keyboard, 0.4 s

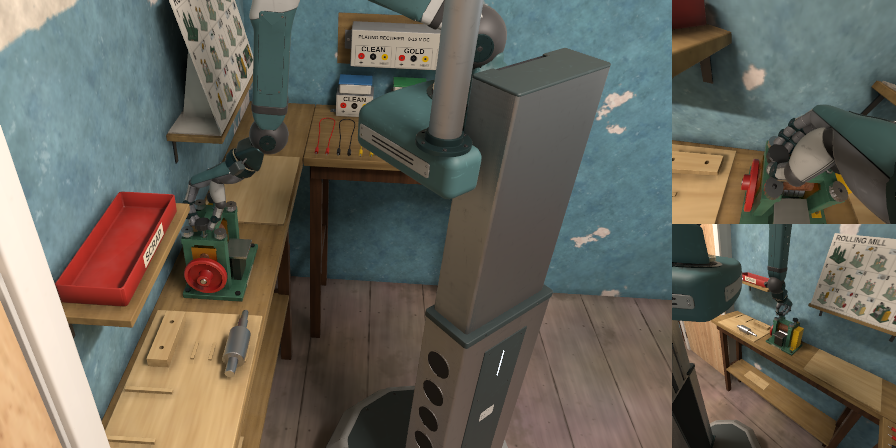R -260 702 986, -17 92 -35, -90 0 44, 24, tips 15 26 124, 24 64 125, 6 64 125. Base. Camera 890, 1 58 81, 100 -2 0

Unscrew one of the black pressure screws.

> a2 r1 s1 i12 q15 l3 x16 thumb -1 -4 3 index 0 1 1 middle 0 1 1
